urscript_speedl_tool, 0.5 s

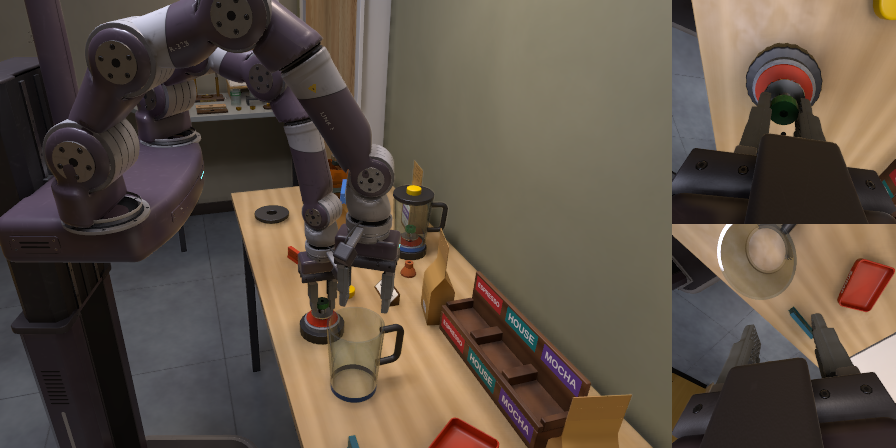R 54 496 697, 0 100 0, 97 0 -25, 58. L -21 671 927, 0 100 0, 97 0 25, 29. Base. Camera 746, 1 46 89, 100 -1 0

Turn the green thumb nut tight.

speedl(in_tool([0.000, 0.000, 0.000, 0.00, 0.00, 0.00]), a=5) # right
rq_move(98) # right
speedl(in_tool([-0.001, 0.001, 0.001, 0.01, -0.01, 2.24]), a=5) # left
rq_move(253) # left
set_base([0.000, 0.000, 0.000])
